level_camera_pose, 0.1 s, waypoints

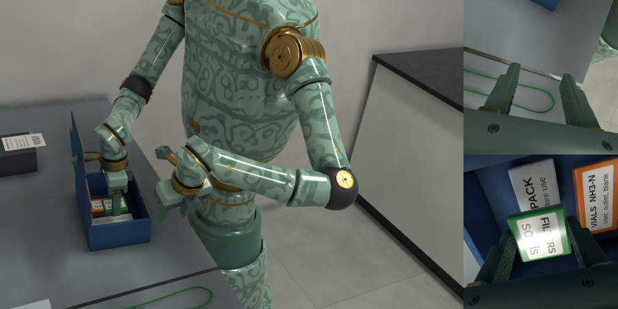R -204 864 1106, 0 100 2, -38 -1 92, 57. L -41 743 935, -20 93 32, 83 -1 55, 46. Base. Camera 945, 6 52 85, 99 -12 0
R449716526500600502462499592057 L490686484480593532583499555046 B500500500

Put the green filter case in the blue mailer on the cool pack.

R449729526500600501462499593053 L490686484480593532583499556046 B501499500
